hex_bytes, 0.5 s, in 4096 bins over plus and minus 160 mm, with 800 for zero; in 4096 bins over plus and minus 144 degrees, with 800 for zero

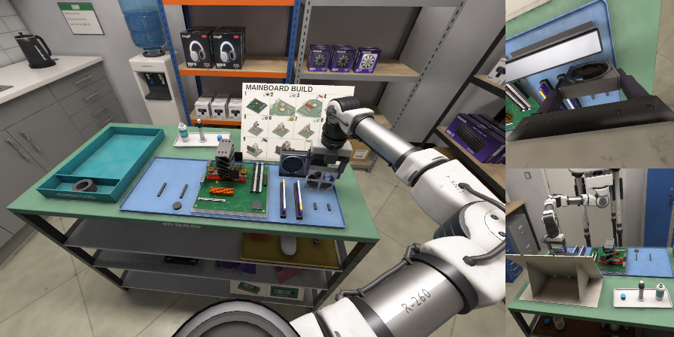R 233 461 476, 0 100 0, 99 0 -17, 92. Base. Head -11 43. Camera 540, 0 68 73, 100 0 0

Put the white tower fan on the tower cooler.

7E86922ED8018019093D8800800800800800
